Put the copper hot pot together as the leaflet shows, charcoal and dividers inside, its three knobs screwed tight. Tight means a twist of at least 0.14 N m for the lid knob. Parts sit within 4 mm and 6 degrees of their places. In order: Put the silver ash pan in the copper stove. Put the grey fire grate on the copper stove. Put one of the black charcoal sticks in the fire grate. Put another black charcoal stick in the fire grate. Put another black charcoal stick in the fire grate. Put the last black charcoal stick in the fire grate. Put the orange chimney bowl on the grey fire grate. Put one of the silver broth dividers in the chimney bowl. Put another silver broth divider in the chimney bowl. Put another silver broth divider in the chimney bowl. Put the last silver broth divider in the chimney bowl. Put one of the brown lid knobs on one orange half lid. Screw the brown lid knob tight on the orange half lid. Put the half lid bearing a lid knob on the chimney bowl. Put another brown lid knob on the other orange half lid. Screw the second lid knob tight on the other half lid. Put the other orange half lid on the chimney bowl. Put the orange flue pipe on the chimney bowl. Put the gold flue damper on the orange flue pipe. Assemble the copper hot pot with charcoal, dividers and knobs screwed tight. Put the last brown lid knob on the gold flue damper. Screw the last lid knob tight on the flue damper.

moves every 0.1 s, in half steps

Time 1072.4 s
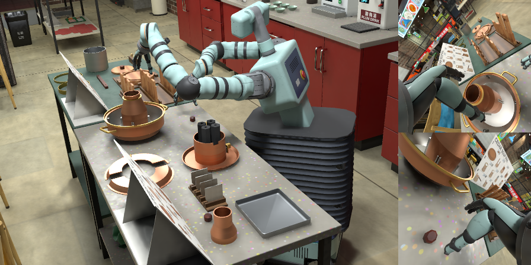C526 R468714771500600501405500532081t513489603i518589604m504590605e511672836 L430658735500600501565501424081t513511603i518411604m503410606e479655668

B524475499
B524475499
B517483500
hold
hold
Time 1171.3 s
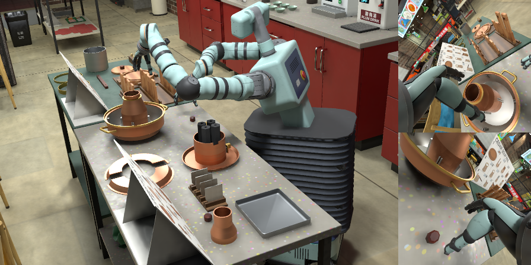C526 R469714769500600500405500532081t513489603i518589604m504590605e512672833 L430659733501600501564500423081t513511603i518411604m503410606e479656665

hold
B502498500
B510490500
B519481500
B525475500
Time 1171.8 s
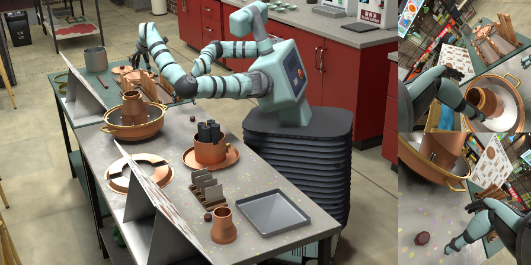C526 R466714776500600500405500532081t513489603i518589604m504590605e509672839 L427659741500600501564500423081t513511603i518411604m503410606e476656671

B524476500
B515485500
hold
hold
hold
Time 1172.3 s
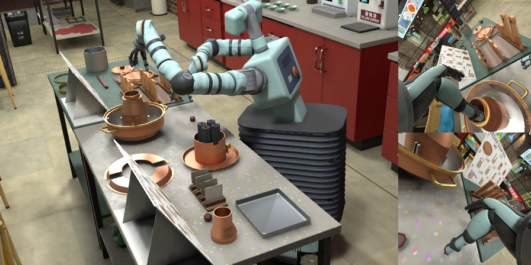C526 R464713782500600500405500532081t513489603i518589604m504590605e506672848 L425658747500600501564501424081t513511603i518411604m503410606e474655679

hold
hold
hold
hold
hold
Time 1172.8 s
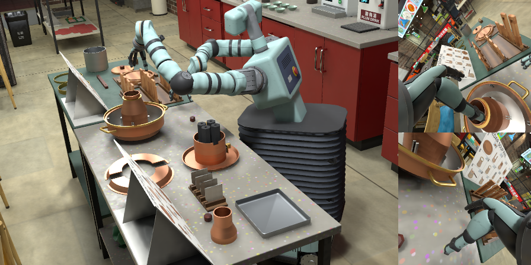C526 R463714783500600500405500532081t513489603i518589604m504590605e506672848 L424659748501600500564500423081t513511603i518411604m503410606e473656680

hold
hold
hold
hold
hold
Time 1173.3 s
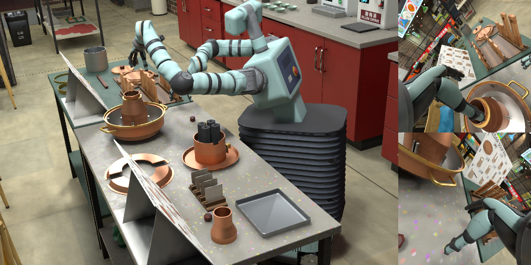C526 R463714783500600500405500532081t513489603i518589604m504590605e506672848 L424659748501600501564500423081t513511603i518411604m503410606e473656680

hold
hold
hold
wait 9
B497502500
B489510500
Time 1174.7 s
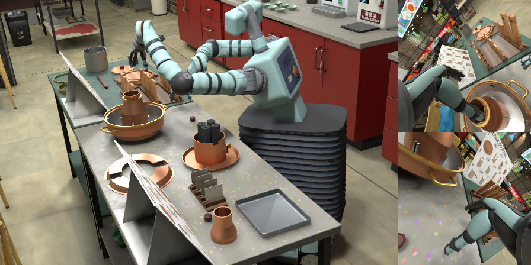C526 R463714783500600499405500532081t513489603i518589604m504590605e506672847 L424659748501600500564500423081t513511603i518411604m503410606e474656679

B478519500
B472524500
B474522501
B484514501
hold
